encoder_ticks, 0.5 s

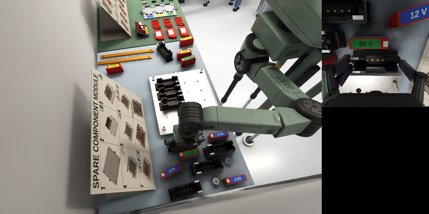R joints -90 107 81 102 71 94 76, 615 290 899, 0 0 -100, 100 0 0, 115. Torso joints 576. Base. Camera 734 491 1596, -8 -48 -87, -98 19 -2
1019,3266,2974,3210,2861,3122,2915,115,576,0,0,2048

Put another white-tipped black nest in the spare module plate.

1019,3256,2986,3220,2873,3110,2910,96,576,0,0,2048
